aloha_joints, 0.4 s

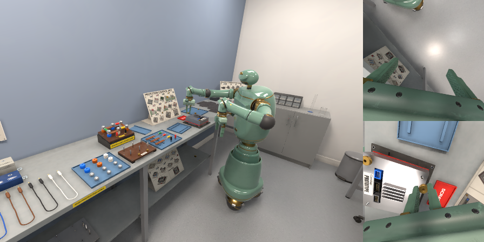R joints 96 21 -71 72 125 -130 -164, 607 -132 111, 0 0 -100, 99 -17 0, 19. L joints 100 72 -78 121 136 -122 92, 433 331 123, 1 0 -100, -1 100 0, 110. Torso joints 229. Base. Camera 817 1422 627, -9 -93 -37, -100 7 7
[1.753, 1.253, -1.364, 2.117, 2.371, -2.123, 1.604, 1.00, 1.671, 0.362, -1.239, 1.263, 2.184, -2.264, -2.868, 0.17, 0.229, 0.000, 0.000, 0.000]

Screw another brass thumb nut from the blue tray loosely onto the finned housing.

[1.751, 1.253, -1.364, 2.117, 2.369, -2.121, 1.602, 1.00, 1.623, 0.300, -1.148, 1.225, 2.157, -2.353, -3.012, 0.00, 0.229, 0.000, 0.000, 0.000]
